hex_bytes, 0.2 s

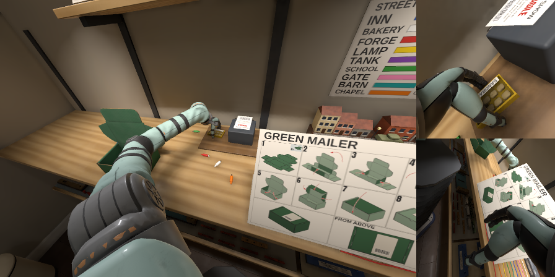R 346 374 -73, 0 100 0, -48 0 88, 70, tips 13 -2 105, 18 81 105, 3 81 105. L -8 501 646, 6 100 -3, -44 0 -90, 67, tips 13 0 105, 18 -79 105, 3 -80 105. Base. Head 52 35. Camera 1372, -7 64 76, 99 10 0

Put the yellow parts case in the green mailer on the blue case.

8008008008008008002098008008008008008008008008008008008008008008004157FF7CE8008008428008088307FD800800800800800
